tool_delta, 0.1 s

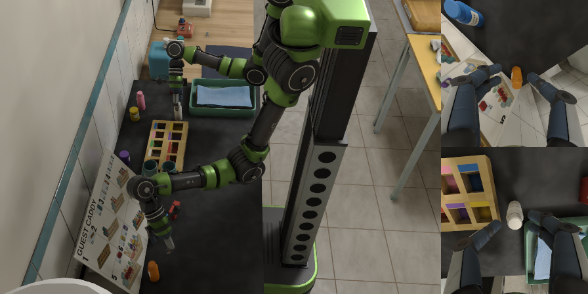R -160 1316 1445, 0 100 0, 2 0 100, 45, tips 0 -31 146, 12 30 146, -12 31 146. L -160 1269 727, 0 100 0, 67 0 -74, 43, tips 0 30 146, 12 -29 147, -12 -30 147. Base. Camera 1416, 2 74 67, 100 -2 0

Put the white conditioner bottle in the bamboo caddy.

R501501507500500500499t500500499m500500500 L500500500500500500499t500499500i500501500m500501500 B500500500
